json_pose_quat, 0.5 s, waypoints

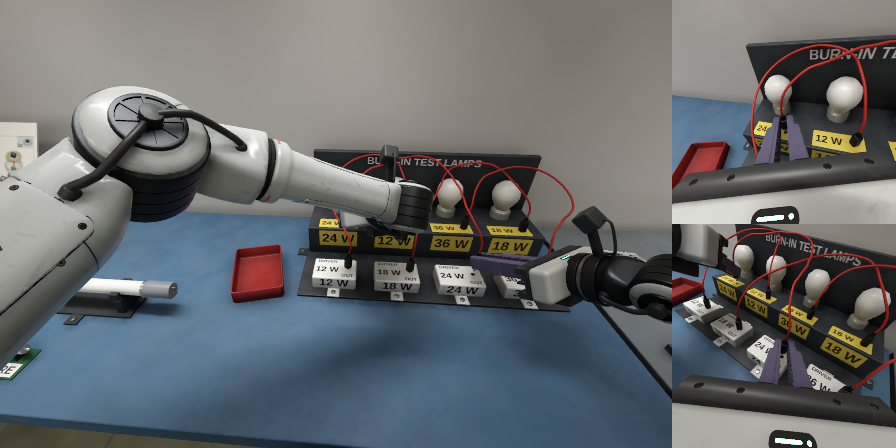R 652 -151 78, 67 54 -50, 62 -78 0, 12. L 719 112 115, 76 41 -51, 48 -88 0, 12. Base. Camera 157 20 453, 82 19 -55, 22 -97 0
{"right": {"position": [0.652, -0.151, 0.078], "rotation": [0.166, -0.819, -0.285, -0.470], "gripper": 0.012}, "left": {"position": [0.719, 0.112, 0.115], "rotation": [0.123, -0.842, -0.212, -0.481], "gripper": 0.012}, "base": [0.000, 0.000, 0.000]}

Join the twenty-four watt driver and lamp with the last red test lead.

{"right": {"position": [0.652, -0.151, 0.061], "rotation": [0.161, -0.821, -0.284, -0.469], "gripper": 0.000}, "left": {"position": [0.718, 0.113, 0.098], "rotation": [0.124, -0.843, -0.212, -0.479], "gripper": 0.000}, "base": [0.000, 0.000, 0.001]}
